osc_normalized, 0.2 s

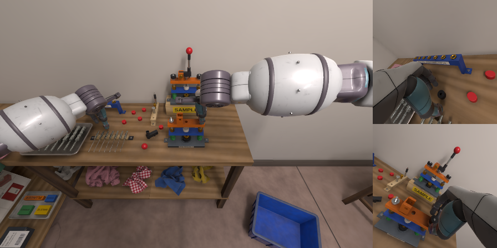R 698 -66 166, 5 -2 -100, 100 -3 5, 22, tips 21 33 153, 34 76 154, 8 75 155. L 780 428 46, 2 2 -100, -65 -76 -3, 52, tips 21 -22 153, 34 -94 155, 9 -94 154. Base. Head 0 46. Camera 214 0 619, 69 0 -72, 0 -100 0

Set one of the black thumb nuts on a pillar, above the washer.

[0.008, 0.005, -0.014, 0.010, 0.031, -0.034, 0.30, 0.006, -0.041, -0.001, 0.000, 0.054, 0.000, 0.000, 0.076, -0.006, 0.000, 0.000, 0.000, 0.000, 0.000, 0.000, 0.12, 0.000, 0.000, 0.000, 0.000, 0.000, 0.000, 0.000, 0.000, 0.000, 0.000, 0.000, 0.000, 0.000, 0.000]
